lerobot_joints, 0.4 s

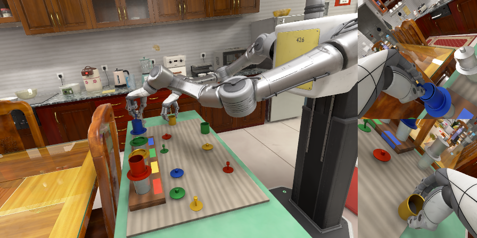R joints 14 62 -23 112 50 -58 20, 600 -412 55, 0 0 -100, 96 29 0, 43, tips 14 20 134, 26 80 136, 7 79 135, -11 44 71. L joints 71 5 -58 64 26 -60 51, 792 -176 192, 22 -9 -97, -90 38 -23, 3, tips 17 -41 134, 26 -60 135, 7 -58 135, -11 -46 60. Torso joints 733. Base. Camera 732 712 485, -14 -92 -37, -97 20 -11
{"right_j1.pos": 14.3, "right_j2.pos": 61.6, "right_j3.pos": -23.0, "right_j4.pos": 111.6, "right_j5.pos": 49.8, "right_j6.pos": -58.2, "right_j7.pos": 20.4, "right_grip.pos": 42, "right_thumb_x.pos": 13.5, "right_thumb_y.pos": 19.9, "right_thumb_z.pos": 134.3, "right_index_x.pos": 26.1, "right_index_y.pos": 79.5, "right_index_z.pos": 135.7, "right_middle_x.pos": 7.1, "right_middle_y.pos": 79.1, "right_middle_z.pos": 135.4, "right_ring_x.pos": -10.6, "right_ring_y.pos": 43.7, "right_ring_z.pos": 71.0, "left_j1.pos": 71.4, "left_j2.pos": 5.3, "left_j3.pos": -57.5, "left_j4.pos": 64.2, "left_j5.pos": 25.6, "left_j6.pos": -60.3, "left_j7.pos": 50.9, "left_grip.pos": 3, "left_thumb_x.pos": 16.9, "left_thumb_y.pos": -40.5, "left_thumb_z.pos": 134.5, "left_index_x.pos": 25.9, "left_index_y.pos": -60.4, "left_index_z.pos": 135.4, "left_middle_x.pos": 6.9, "left_middle_y.pos": -58.3, "left_middle_z.pos": 135.1, "left_ring_x.pos": -10.9, "left_ring_y.pos": -46.4, "left_ring_z.pos": 60.0, "t1.pos": 732.8, "forward.pos": 0.0, "left.pos": 0.0, "turn_left.pos": 0.0}

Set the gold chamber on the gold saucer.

{"right_j1.pos": 14.1, "right_j2.pos": 61.4, "right_j3.pos": -23.1, "right_j4.pos": 111.5, "right_j5.pos": 49.6, "right_j6.pos": -58.0, "right_j7.pos": 20.3, "right_grip.pos": 26, "right_thumb_x.pos": 14.0, "right_thumb_y.pos": 30.2, "right_thumb_z.pos": 132.9, "right_index_x.pos": 24.8, "right_index_y.pos": 73.6, "right_index_z.pos": 134.4, "right_middle_x.pos": 7.1, "right_middle_y.pos": 74.5, "right_middle_z.pos": 134.2, "right_ring_x.pos": -10.6, "right_ring_y.pos": 43.7, "right_ring_z.pos": 68.0, "left_j1.pos": 75.0, "left_j2.pos": 1.4, "left_j3.pos": -57.2, "left_j4.pos": 53.4, "left_j5.pos": 34.8, "left_j6.pos": -60.6, "left_j7.pos": 44.5, "left_grip.pos": 0, "left_thumb_x.pos": 16.9, "left_thumb_y.pos": -50.5, "left_thumb_z.pos": 130.8, "left_index_x.pos": 24.2, "left_index_y.pos": -53.4, "left_index_z.pos": 132.8, "left_middle_x.pos": 6.5, "left_middle_y.pos": -54.4, "left_middle_z.pos": 132.8, "left_ring_x.pos": -10.9, "left_ring_y.pos": -45.7, "left_ring_z.pos": 60.6, "t1.pos": 732.5, "forward.pos": 0.0, "left.pos": -0.1, "turn_left.pos": 0.0}
